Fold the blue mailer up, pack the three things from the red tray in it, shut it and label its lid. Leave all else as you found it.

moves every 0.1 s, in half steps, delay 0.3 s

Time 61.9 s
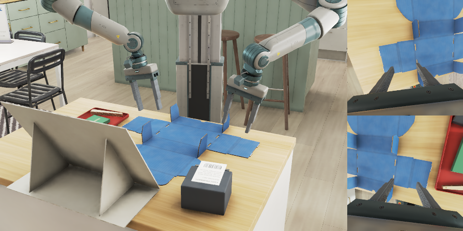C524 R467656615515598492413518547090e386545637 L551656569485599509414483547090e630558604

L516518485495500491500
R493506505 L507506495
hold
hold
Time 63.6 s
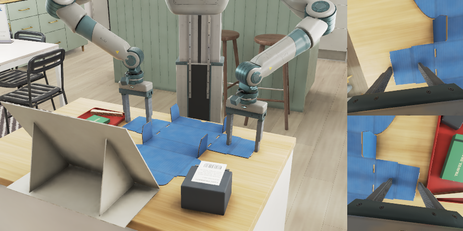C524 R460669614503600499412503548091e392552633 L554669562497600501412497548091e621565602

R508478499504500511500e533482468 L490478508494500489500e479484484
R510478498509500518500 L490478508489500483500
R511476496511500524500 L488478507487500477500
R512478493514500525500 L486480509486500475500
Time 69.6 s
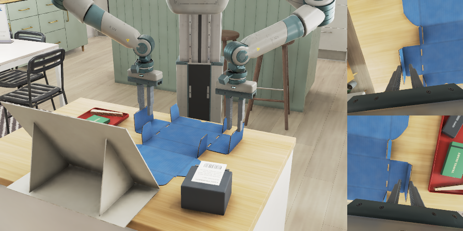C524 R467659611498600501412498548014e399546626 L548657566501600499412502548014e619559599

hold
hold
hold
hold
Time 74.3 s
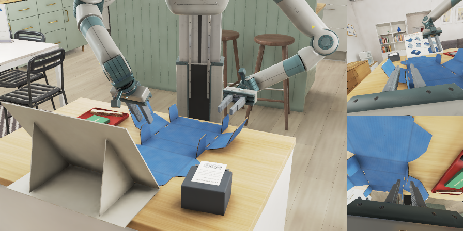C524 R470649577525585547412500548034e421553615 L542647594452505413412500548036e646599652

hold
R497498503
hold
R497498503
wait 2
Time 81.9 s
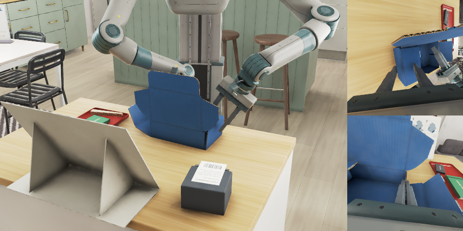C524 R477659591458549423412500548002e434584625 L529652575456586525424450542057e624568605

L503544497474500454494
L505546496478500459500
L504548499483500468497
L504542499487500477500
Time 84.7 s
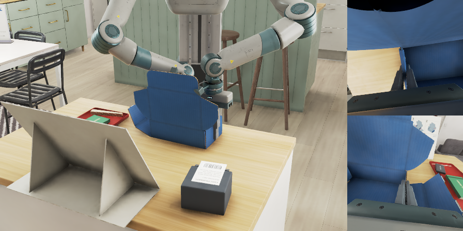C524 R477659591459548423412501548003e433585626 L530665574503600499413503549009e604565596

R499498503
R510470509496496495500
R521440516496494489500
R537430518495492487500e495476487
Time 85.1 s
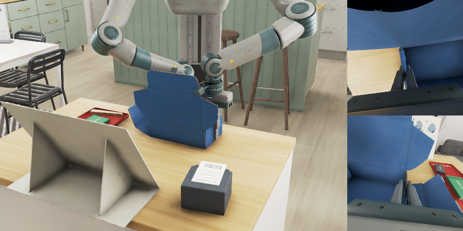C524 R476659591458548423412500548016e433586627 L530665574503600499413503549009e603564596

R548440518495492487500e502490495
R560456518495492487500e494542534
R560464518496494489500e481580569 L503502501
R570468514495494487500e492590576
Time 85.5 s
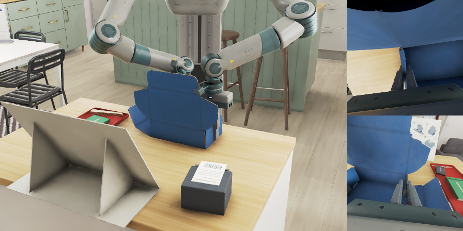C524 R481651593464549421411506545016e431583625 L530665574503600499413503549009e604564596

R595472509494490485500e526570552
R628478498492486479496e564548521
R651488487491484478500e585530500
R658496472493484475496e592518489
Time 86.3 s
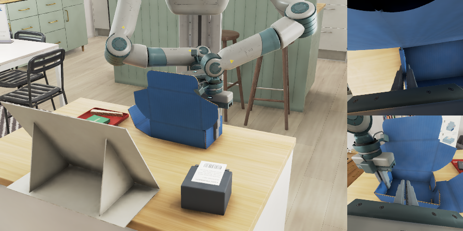C524 R513644592481550415409524534006e441598635 L530665574503600499413503549009e603564596

R556510468
R526518484
R507522495
R497524499
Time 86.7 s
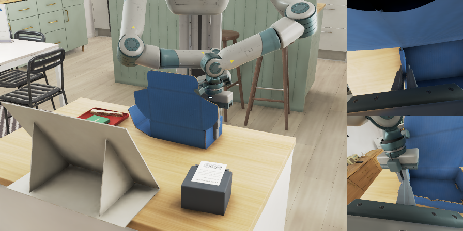C524 R532645585492548413411536528000e453599633 L530665574503600499413503549009e603564596

R496526500
R496528501
R496526501
R496524501 L500492500495500491507
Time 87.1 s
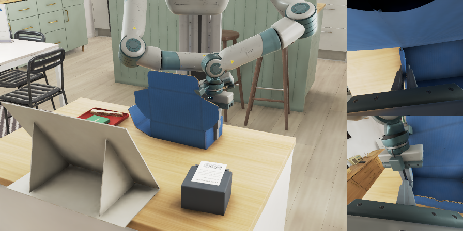C524 R534648583494548412411538526000e455599633 L530666574502600499413503549009e604565596

R496524501
R496526501 L498492501495500491510
Re499498498
R496526501507500502500 L500498500
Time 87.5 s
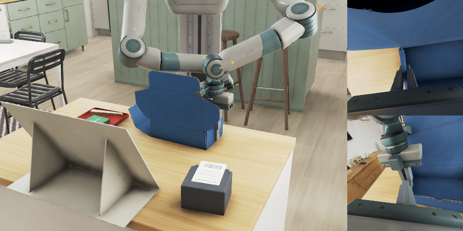C524 R533649583495546411411539525000e455600634 L531666574503600498413504548010e604565596

hold
hold
hold
hold
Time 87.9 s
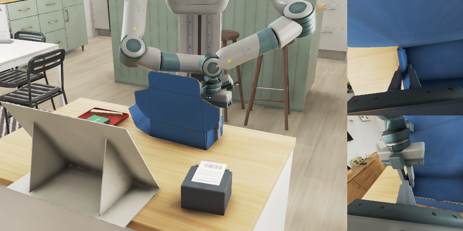C524 R534649583495546411412539525000e455600634 L531665574506600497413507548020e602564595

L498498501500500500494
hold
hold
hold
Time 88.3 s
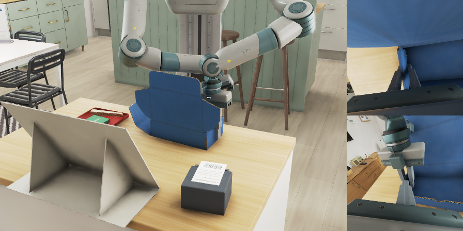C524 R534649583495546411412539525000e455600634 L531665574506600496413507548020e602564595

hold
L496500501500500500493
hold
hold
hold
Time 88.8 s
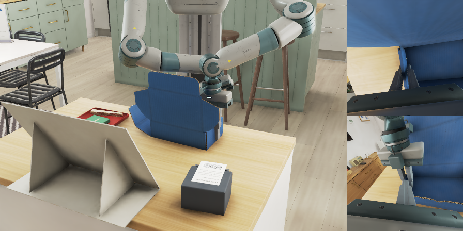C524 R533649583495546411412539526000e455600634 L531665573506600497413507548012e602564596

L496500501499500496503
hold
hold
hold
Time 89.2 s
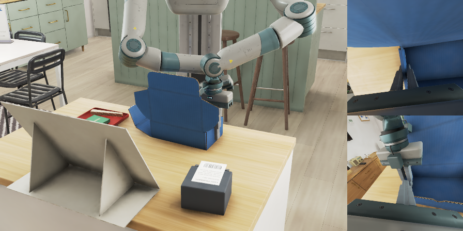C524 R533649583495546411412539526000e455600634 L531665574505600497413505548015e603564596

hold
hold
hold
R468498506
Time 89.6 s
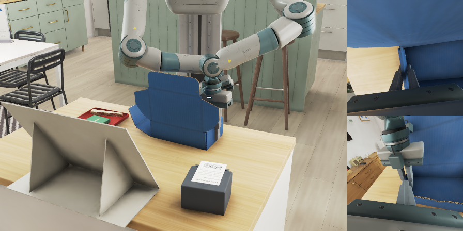C524 R533649583495546411412539526000e455600634 L531665574506600497413507548015e602564595

R437478513512500504500e436480490
R388466521523506510500e404466483
R350460527534510517500e387454483 L499498503500500500497
R328468531545514523500e380448488 L500496504500500500509
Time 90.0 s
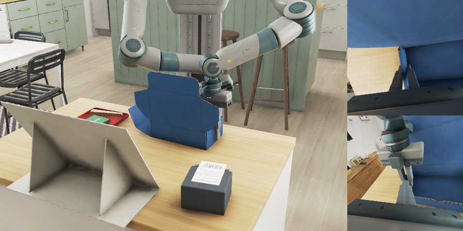C524 R531649583495548412411538526000e452600634 L531666573506600497413507548015e602564595

R320480532549516526500e377448498 L500496504
R318496527550518526500e382448504
R324508520548518525500e388452510
R342520511538514520500e398458518
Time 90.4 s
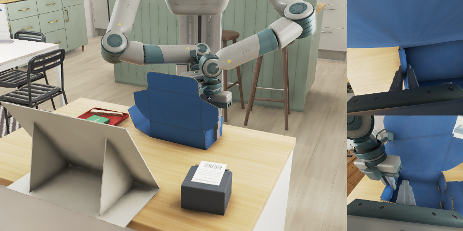C524 R507644587485563424410523537000e434593632 L530665574506600497413507548014e602564595

R368526508527510513500e412468523
R415530507
R457530510
R487528511
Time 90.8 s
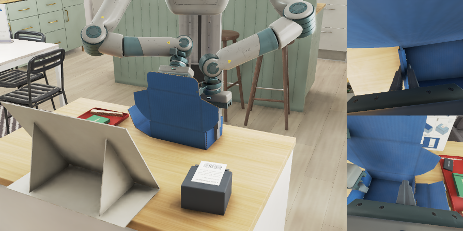C524 R482647589472576441412503547000e417586634 L530665573506600497413507548014e602564595

R503518518
R518492542
R537472574e529520498
R550472592e542530499
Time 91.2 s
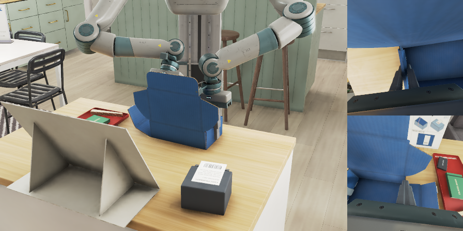C524 R476650590470576443412501548000e413586637 L530665574506600497413507548014e602564595

R554490597e551540504
R538514571
R518524536
R504522511
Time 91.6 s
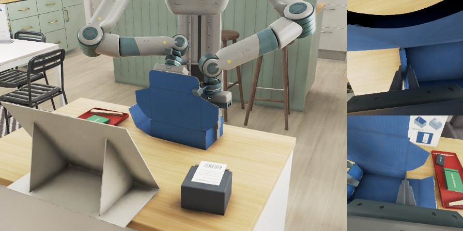C524 R482647600470577444412501548000e416589637 L530665573506600497413507548014e602564595

hold
hold
hold
R497506499 L501500502500500500495
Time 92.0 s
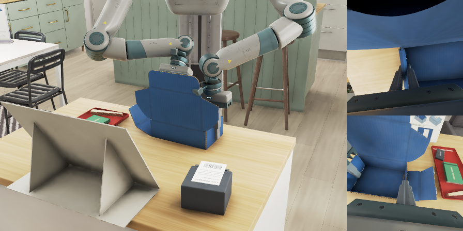C524 R485650606470577444412501548000e421594639 L530665573506600497413507548014e602564595

R493506494
R480484482503498497500
R463458471505496490510e437448492
R439436476513494472507e378412506
R426422496522490455500e328388538
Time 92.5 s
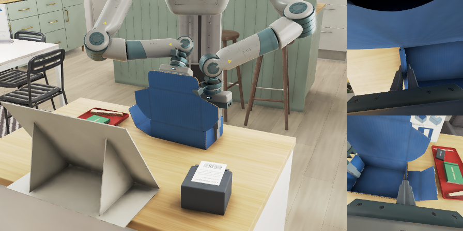C524 R485651606470577444412501548000e421594639 L530665574505600498413506549011e602564595

R417428523527486443507e294380587 L501498502497498497496
R413444548528484438500e290382634 L500496504497498497508
R414464565529484435507 L501498504496498495490
R412494572531484435500e326402701 L499498503497500497509
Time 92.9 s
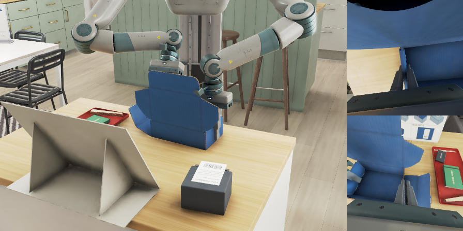C524 R476642602483584449411510545004e399579642 L530666573504600498413505549011e603564596

R410520573532484432500e359420714 L502500499
R416548560527486436506e403442685 L503502501499500496500
R431580537519492448500e445470626
R455600511511496466506 L503500501499500498507
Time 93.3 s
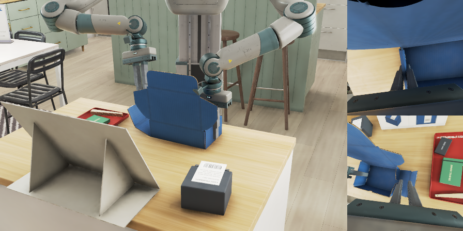C524 R462638612517592464415532541018e370564670 L530665574505600497413506548011e602564596

R484606491
R510584481500500489504
R526548479494500485500
R539516479488500481513 L503498501
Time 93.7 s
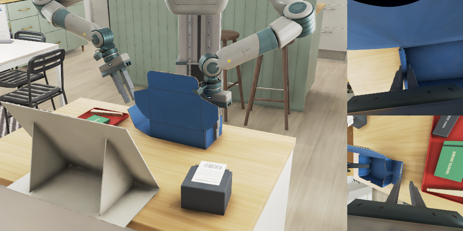C524 R452648618541588475423548542030e363560685 L530665574506600497413506548012e602564596

R554494473487500477500
R568484465485500478506
R581478459486500475500
R585476455487500477507
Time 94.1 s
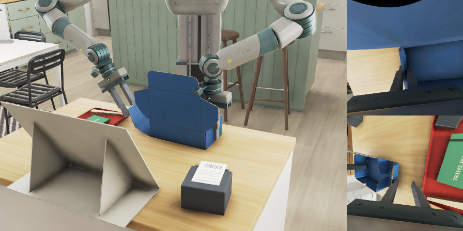C524 R456658614550583474428556540047e366567684 L530665574505600497413506549011e602564595

R586474456
R584474457499500496505e541536444 L503500501
R579476461508500514500e550534423
R574482463515500528497e562530399
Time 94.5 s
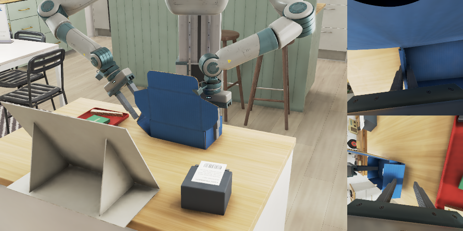C524 R467655608560573468436568536060e370572681 L530665574505600497413506549011e602564596

R566488466519500540500
R553498471523500545495
R541510478526500550500
R525520488528500551492
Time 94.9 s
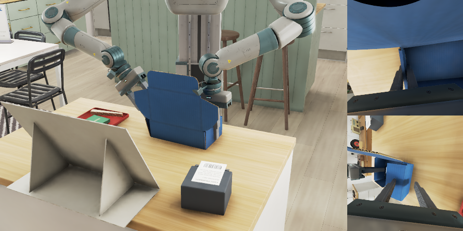C524 R479652601555578471432562538062e378577668 L530665574505600497413506548011e602564596

R511526496526500552500
R501534502528500551493
R495540504527500549500
R495546504523500545490
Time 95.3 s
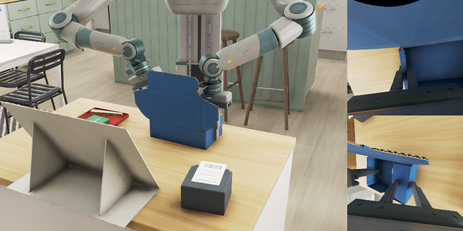C524 R486654598533593483419538545049e392579649 L530665574505600497413506548011e602564596

R496548506521500537494e582504439
R500546504514500527500
R500542504509500518500
R496534506506500511497
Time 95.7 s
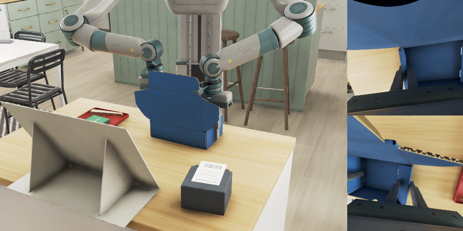C524 R485660598508600496413509548034e406579637 L531665573505600497413506548012e603564596

R492522507503500507500
R486512509504500505487
R483504513504500505500
R485500510504500505490
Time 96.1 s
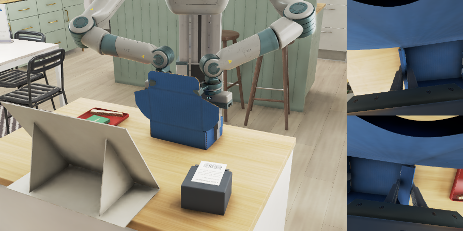C524 R484665598498600502413497548033e411580633 L530666574505600497413506548012e602564596

R486498509502500506490
R492498507502500506490
R496498506501500504491
R497498503501500504492
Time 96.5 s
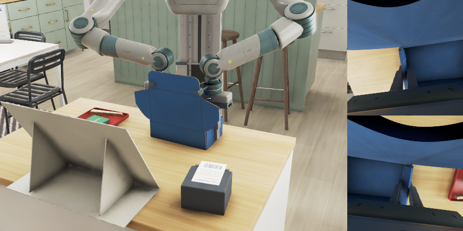C524 R483666599496600503413496548019e410580634 L530666574505600497413506548012e602564596

R499498503501500504493
R499500503501500504494
R499500503502500506495
R499500503502500506495
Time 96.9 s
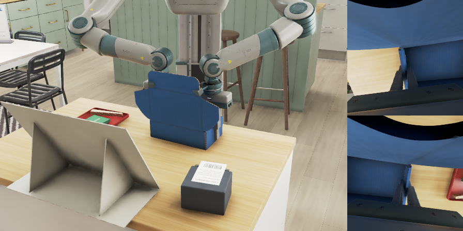C524 R482665600496600502413496548011e409580634 L530666574505600497413506548012e603564596

hold
hold
hold
hold
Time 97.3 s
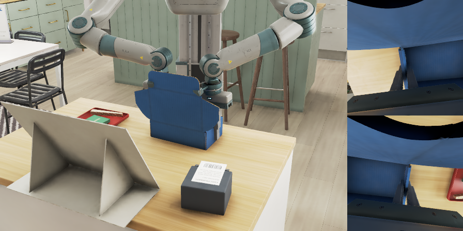C524 R482665600497600502413496548010e409580635 L530666573505600497413506548012e603564596

hold
hold
L501496502499500498510
L501496502499500498508
hold
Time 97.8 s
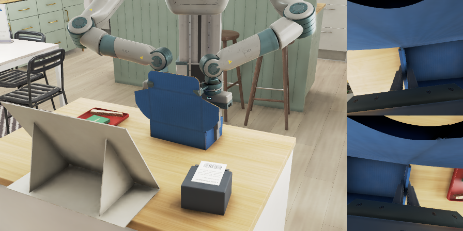C524 R482665600497600502413496548010e409580635 L530666573505600497413506548012e603564596

hold
L503484501
L501456502
L497420508491500505500
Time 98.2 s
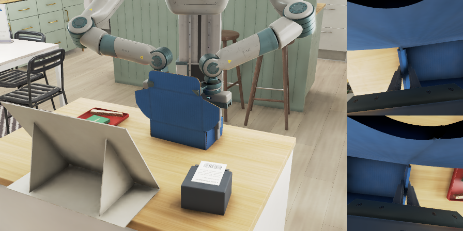C524 R482665600497600502413496548009e409580634 L530665574506600497413506549020e602564596

L495386521479500517500
L490384542465500531500e592456512
L481406567452502542500e600480526
L471438588446502549500e593522542
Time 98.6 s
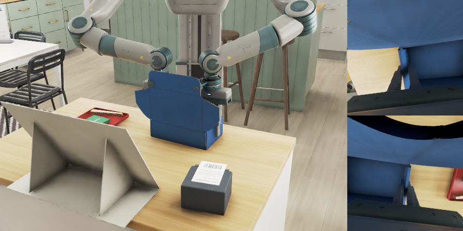C524 R482665599497600502413497548009e409580634 L530659574505600495413506548020e606560595

L459464595445504551497
L448484593447504552500
L438494586447504552500
L430502580447504552494
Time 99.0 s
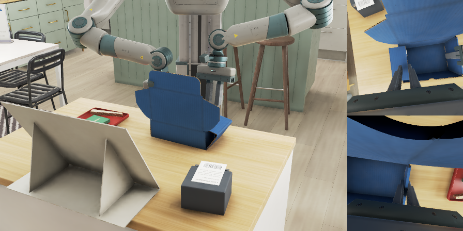C524 R482665600497600502413496548009e409580634 L528645581488596474412502548020e618558598

L416504577443502554500e497650598
L404504573442502554496e475650602
L387504569452502544500e439634581
L374506563469502527495e402610552
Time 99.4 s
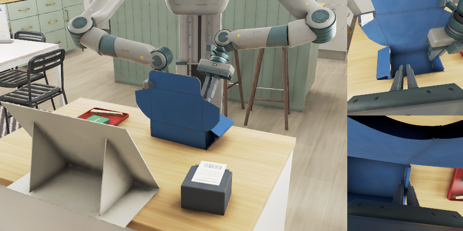C524 R482665600497600502412496548009e409580634 L518644596460575447414491551011e625580613

L371504549e383580523
L380504533e383556506
L412508516e413534503
L450514508e449518502
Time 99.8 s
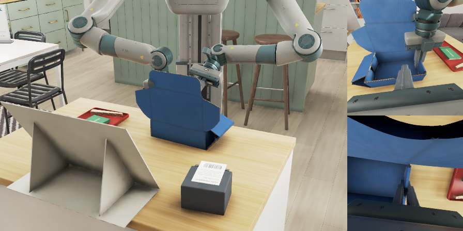C524 R482665600497600502413496548009e409580634 L504644604447551433417485554000e618596622

L480520503e482508503
L496522501e497504503
L500524500e501504504
L502526499e503504503
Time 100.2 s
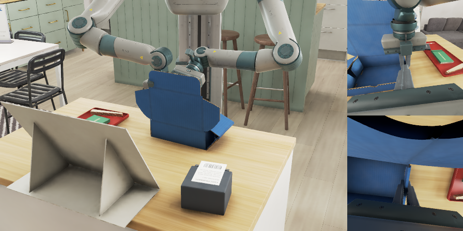C524 R482665600497600502412496548009e409580634 L487646608446549431417486555000e602604623

R499498503505500507500 L502526499e503502503
R499498503505500507507 L504528500e501502502
L505530502
R499498503505500507510 L505532502505500496500
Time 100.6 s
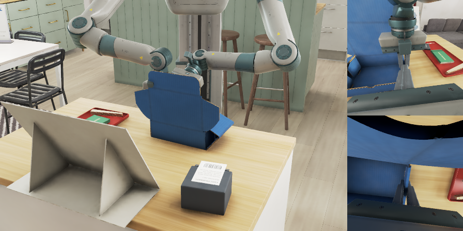C524 R482666600497600502413497548010e409580635 L487648607445547431418485555000e602604624

hold
L506534504
hold
hold
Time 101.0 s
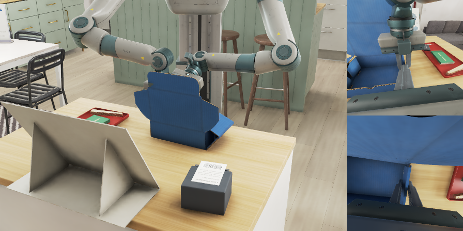C524 R482666600495600503413494548020e411580634 L486648607444545430418484555000e602605624

hold
hold
R498498501500500500494
hold
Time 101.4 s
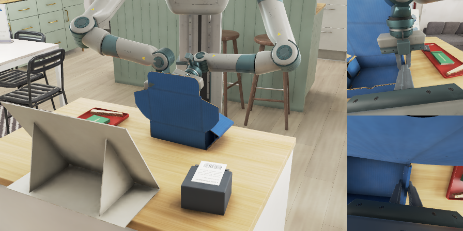C524 R482666600494600504413493548020e411580633 L486648607444544430418484555000e602605625

R498498501
hold
hold
R498498501500500500493
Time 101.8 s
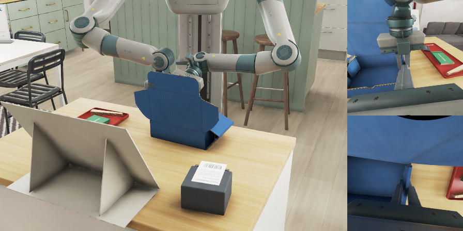C524 R482666600495600504413494548015e411580633 L486648607444544430418484555000e602605625

hold
hold
hold
R498498501501500504503
hold
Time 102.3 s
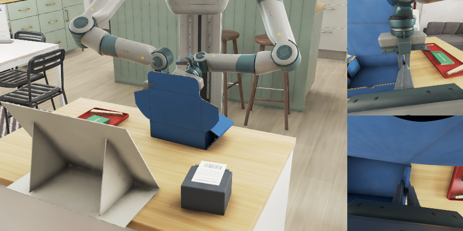C524 R482665600496600503413495548011e410580634 L486648607444544430418484555000e602605625

hold
hold
hold
hold
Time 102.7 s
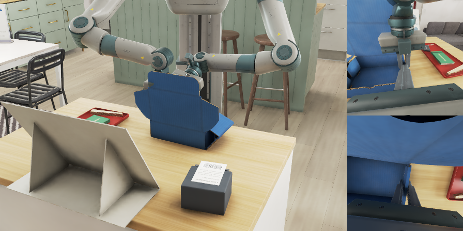C524 R482665600495600503413494548014e410580634 L486648607444544430418484555000e602605625

R499500498
hold
hold
hold
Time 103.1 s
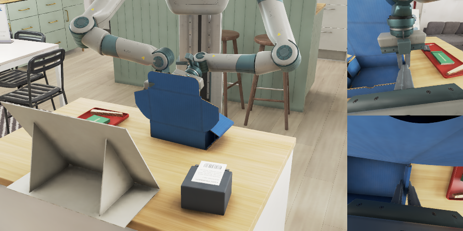C524 R482665600495600503413494548014e411580634 L487648607444544430418484555000e602605625

hold
hold
hold
L505518507
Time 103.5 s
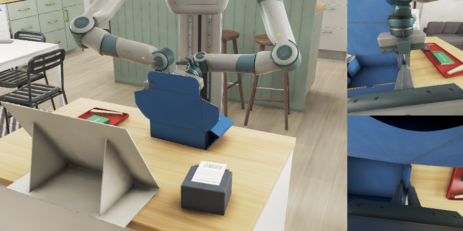C524 R482665600495600503413494548014e411580633 L487648607444545430418484555000e602605625

L504504511
L504492511
L504482509e497488486
L502480506
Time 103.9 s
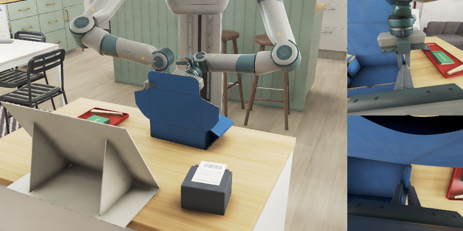C524 R482665600495600503413494548014e411580633 L487648607444545430418484555000e602605625

hold
hold
hold
hold
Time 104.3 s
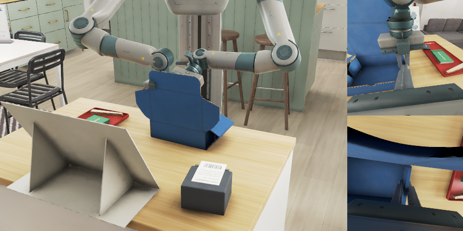C524 R482665599495600503413494548014e411580633 L487646608445548432418485555000e602604623

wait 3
L501500502
hold
hold
R501500502500500500513
hold
hold
